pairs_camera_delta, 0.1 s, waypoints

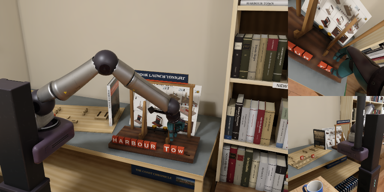R 144 204 1387, 1 94 34, 32 -32 89, 32, tips 15 23 124, 24 70 125, 7 71 125, -10 41 63, -22 40 56. Base. Camera 802, -1 -93 -36

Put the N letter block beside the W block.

position x=-83 y=-34 z=+31 rotation rx=-0.3 ry=+0.4 rz=+0.2 grip=+1 thumb thumb_x=+0 thumb_y=-1 thumb_z=+0 index index_x=+0 index_y=+1 index_z=+0 middle middle_x=+0 middle_y=+0 middle_z=+0 ring ring_x=+0 ring_y=+0 ring_z=+2 little little_x=+0 little_y=-1 little_z=+3 | base forward=+0 left=+0 turn_left=+0.0
